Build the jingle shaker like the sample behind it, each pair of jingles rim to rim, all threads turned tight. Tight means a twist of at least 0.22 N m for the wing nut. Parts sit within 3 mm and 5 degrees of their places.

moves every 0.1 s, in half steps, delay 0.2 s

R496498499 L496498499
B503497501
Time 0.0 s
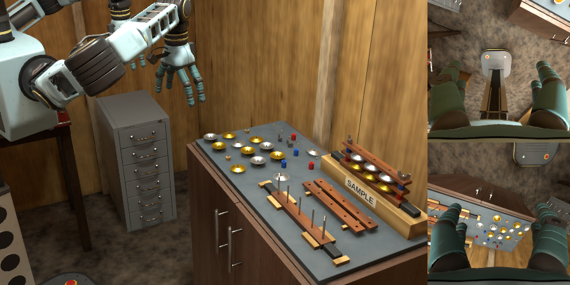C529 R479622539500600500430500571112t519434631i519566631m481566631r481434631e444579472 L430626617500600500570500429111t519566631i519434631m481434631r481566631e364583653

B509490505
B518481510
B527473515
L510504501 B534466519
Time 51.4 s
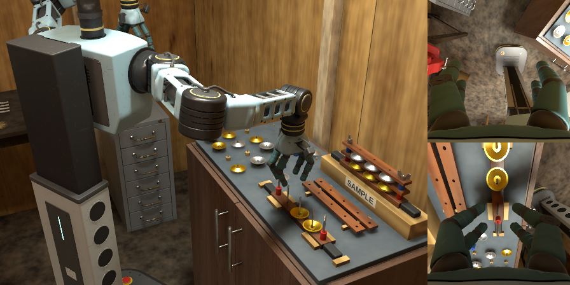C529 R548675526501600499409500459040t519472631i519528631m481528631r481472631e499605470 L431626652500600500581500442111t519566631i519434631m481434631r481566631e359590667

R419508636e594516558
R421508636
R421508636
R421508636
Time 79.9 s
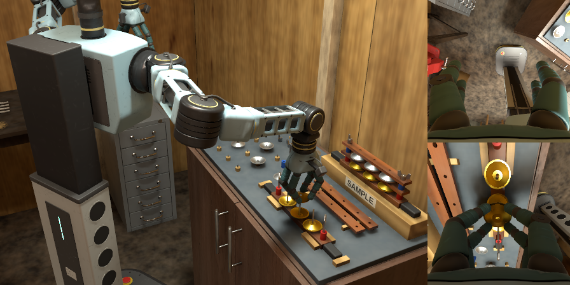C529 R556682508500600500409500459019t519481631i519515631m481516630r481481631e493608468 L431626652500600500581500442111t519566631i519434631m481434631r481566631e359590667

R496508499
hold
hold
R498498499
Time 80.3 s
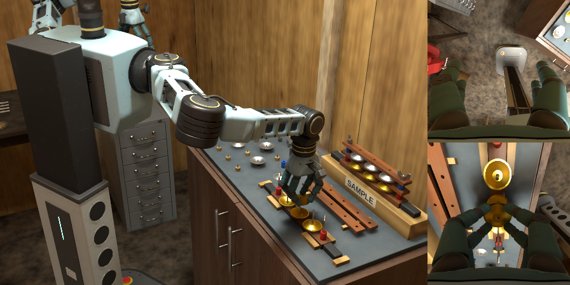C529 R556684509500600500409500459019t519481631i519515631m481516630r481481631e494608469 L431626652500600500581500442111t519566631i519434631m481434631r481566631e359590667

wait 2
R498510499
R498522499e503508503
R496536499e509508504
R498542499e511510505
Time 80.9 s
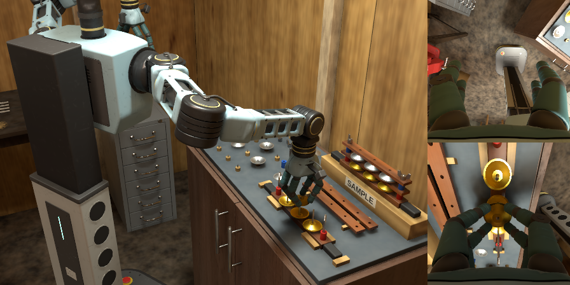C529 R556685509500600500409500459019t519481631i519515631m481516630r481481631e494608469 L431626652500600500581500442111t519566631i519434631m481434631r481566631e359590667

R498538499e513506505
R498526499e509508504
R496512499
hold
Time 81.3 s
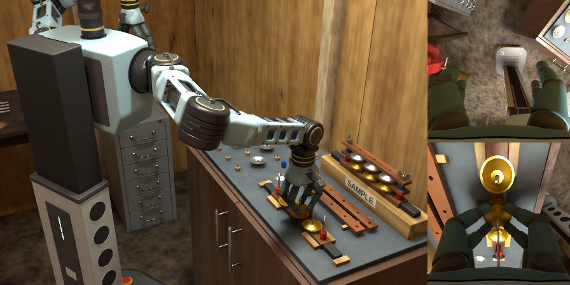C529 R556692509500600500409500459019t519481631i519515631m481516630r481481631e496610469 L431626652500600500581500442111t519566631i519434631m481434631r481566631e359590667

hold
hold
hold
Rt500507498
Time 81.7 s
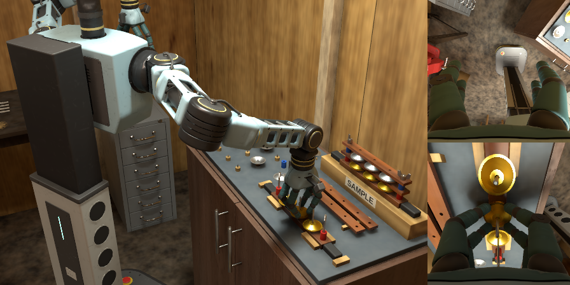C529 R556694509500600500409500459019t519481631i519515631m481516630r481481631e496611470 L431626652500600500581500442111t519566631i519434631m481434631r481566631e359590667

Rt500503499i500492497m500494498r500507498
Rt500497500i500504499m500504500r500498500
Rt500492501i500512500m500511501r500492501
Rt500491500i500513500m500513500r500491500
Rm500510500
Rt500497500i500505500m500505500r500497500
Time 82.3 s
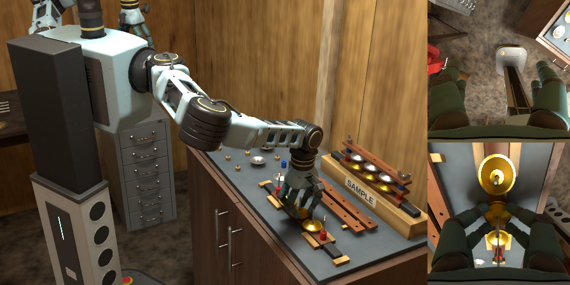C529 R556694509500600500409500459029t519476631i519521631m481521631r481477631e496611469 L431626652500600500581500442111t519566631i519434631m481434631r481566631e359590667

Rm500501500r500499500
R498496499
R498482499t500501500
R498462499
R495426503
